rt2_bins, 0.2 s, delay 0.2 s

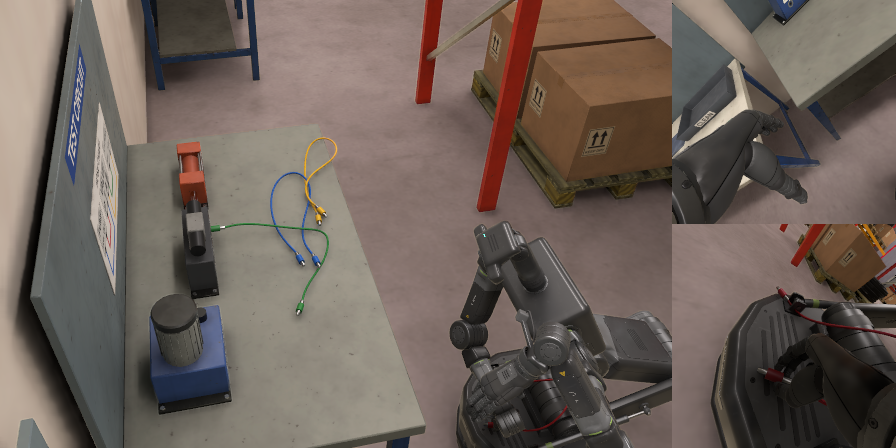R 178 38 269, 2 -4 -100, -48 -88 3, 11, tips 14 31 124, 24 58 125, 6 56 125, -10 40 63, -21 40 57. L 434 353 962, -13 0 -99, -99 0 13, 96, tips 15 12 123, 21 -106 124, 4 -106 125, -13 -107 122, -28 -104 102. Base. Camera 977 1102 2264, -16 -72 -67, -98 21 1

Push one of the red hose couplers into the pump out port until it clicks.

0 131 127 146 126 111 130 255 128 128 128 128 128 128 128 128 128 128 128 126 128 128 128 128 128 128 128 128 128 0 128 128 128 128 128 128 128 128 128 128 128 128 128 128 128 128 128 128
